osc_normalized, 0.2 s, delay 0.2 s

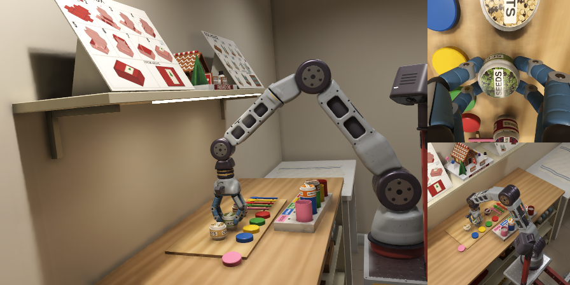R 842 60 49, -1 0 -100, 100 0 -1, 38, tips 19 -27 146, 18 27 146, -18 28 146, -18 -27 146. Base. Camera 376 1289 467, 37 -92 -11, -93 -37 -9

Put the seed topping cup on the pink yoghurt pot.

[-0.209, -0.060, 0.106, 0.000, 0.000, -0.007, 0.63, 0.000, 0.000, 0.000, 0.000, 0.000, 0.000, 0.000, 0.000, 0.000, 0.000, 0.000, 0.000, 0.000, 0.000, 0.000]
